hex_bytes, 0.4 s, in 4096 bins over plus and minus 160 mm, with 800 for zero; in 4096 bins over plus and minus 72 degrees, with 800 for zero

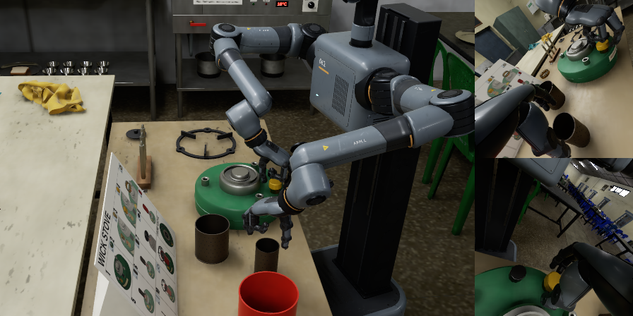R 141 872 1370, 0 100 1, 97 0 -26, 47, tips 17 15 124, 26 79 125, 6 79 125, -13 40 67. L 105 848 1086, -1 100 -1, 80 1 -60, 76, tips 17 0 124, 28 -93 125, 6 -93 125, -13 -40 67. Camera 976, 2 51 86, 100 -4 0

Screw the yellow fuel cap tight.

7E57FB7F58038002C1813800800800800800800800800800800800800800800800800800800353800800800800800800800800800800800800
